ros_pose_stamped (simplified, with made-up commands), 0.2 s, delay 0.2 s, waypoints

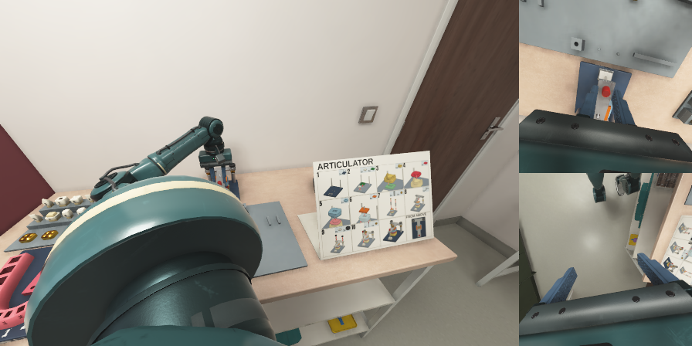R 389 -148 372, 0 0 -100, 0 100 0, 110. L 218 634 130, 0 0 -100, -95 32 0, 27. Base. Head 60 32. Camera 74 77 512, 42 73 -53, 86 -50 0
right_pose: {position: {x: 0.3894, y: -0.1477, z: 0.3723}, orientation: {x: 0.000, y: -1.000, z: 0.000, w: 0.000}}
right_gripper: {position: 0.1100}
left_pose: {position: {x: 0.2177, y: 0.6342, z: 0.1299}, orientation: {x: 0.581, y: -0.814, z: 0.001, w: 0.000}}
left_gripper: {position: 0.0271}
base: {forward: 0.0000, left: 0.0000, turn_left: 0.000}
head: {pan: 1.044, tilt: 0.564}

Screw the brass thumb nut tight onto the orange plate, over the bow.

right_pose: {position: {x: 0.3894, y: -0.1479, z: 0.3720}, orientation: {x: 0.000, y: -1.000, z: 0.000, w: 0.000}}
left_pose: {position: {x: 0.1905, y: 0.5762, z: 0.1284}, orientation: {x: 0.638, y: -0.770, z: 0.001, w: -0.001}}
left_gripper: {position: 0.0391}
base: {forward: -0.0006, left: 0.0002, turn_left: 0.000}
head: {pan: 1.042, tilt: 0.564}
